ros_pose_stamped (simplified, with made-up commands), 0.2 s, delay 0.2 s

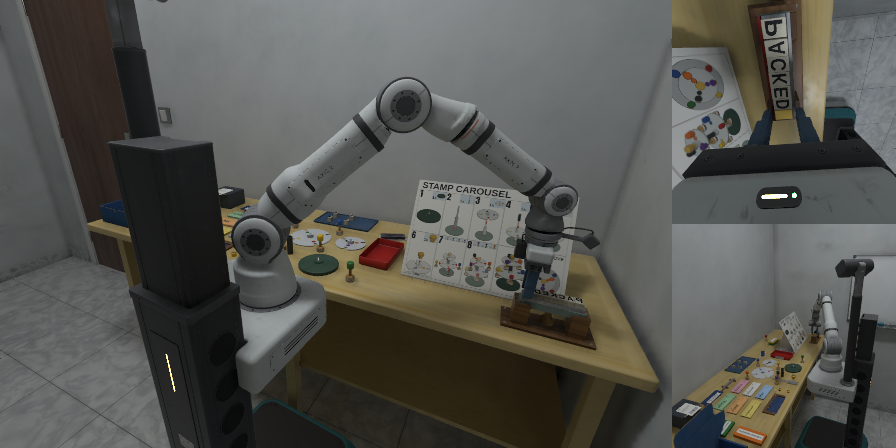R 346 -548 94, 0 1 -100, -100 -7 0, 34. Base. Camera -461 -494 518, 81 46 -37, 50 -86 1
pose: {position: {x: 0.3460, y: -0.5482, z: 0.0939}, orientation: {x: -0.730, y: 0.684, z: 0.003, w: 0.004}}
gripper: {position: 0.0338}
base: {forward: 0.0000, left: 0.0000, turn_left: 0.000}

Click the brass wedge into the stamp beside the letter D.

pose: {position: {x: 0.3460, y: -0.5505, z: 0.1105}, orientation: {x: -0.730, y: 0.684, z: 0.004, w: 0.005}}
base: {forward: 0.0002, left: 0.0000, turn_left: 0.000}
